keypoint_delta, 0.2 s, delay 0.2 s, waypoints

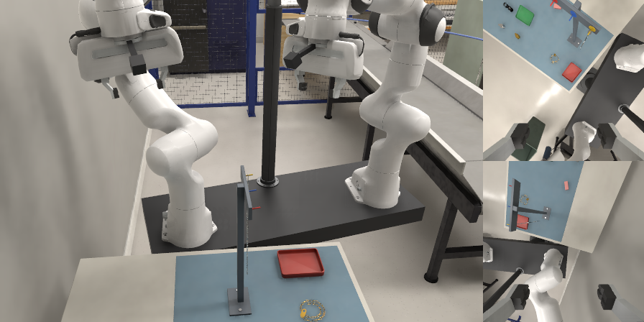R -209 321 846, 11 99 -5, -93 8 -36, 80. L 173 361 944, -5 98 -18, -66 11 74, 80. Camera 898, 0 50 86, 100 0 0

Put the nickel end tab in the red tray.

R500500500 L468540490506501501503499499
